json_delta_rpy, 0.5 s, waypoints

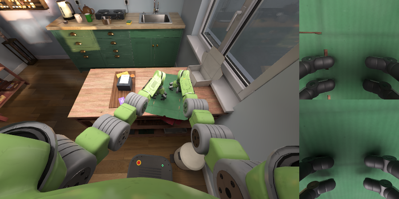R 748 -180 788, 32 1 -95, 14 99 6, 39, tips 18 -27 129, 18 28 131, -18 28 131, -18 -28 131. L 635 -26 781, 0 -6 -100, -14 -99 6, 39, tips 18 28 131, 18 -27 130, -18 -27 129, -18 28 131. Base. Camera 105 6 1514, 57 5 -82, 9 -100 0

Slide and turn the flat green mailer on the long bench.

{"right": {"position": {"x": -50.2, "y": -20.1, "z": -5.6}, "rotation": {"roll": 0.6, "pitch": 0.0, "yaw": -5.4}, "grip": 0.33, "thumb": {"thumb_x": -0.1, "thumb_y": -3.3, "thumb_z": 4.2}, "index": {"index_x": 0.0, "index_y": 0.8, "index_z": -0.1}, "middle": {"middle_x": 0.0, "middle_y": 0.8, "middle_z": -0.1}, "ring": {"ring_x": 0.0, "ring_y": -0.8, "ring_z": -0.1}}, "left": {"position": {"x": -34.9, "y": -12.2, "z": -3.0}, "rotation": {"roll": -0.2, "pitch": 0.6, "yaw": -5.4}, "grip": 0.33, "thumb": {"thumb_x": 0.0, "thumb_y": 0.2, "thumb_z": 0.1}, "index": {"index_x": 0.0, "index_y": -2.0, "index_z": 2.0}, "middle": {"middle_x": 0.0, "middle_y": -1.2, "middle_z": 2.3}, "ring": {"ring_x": 0.0, "ring_y": 0.3, "ring_z": 0.1}}, "base": {"forward": 0.0, "left": 0.2, "turn_left": 0.0}}
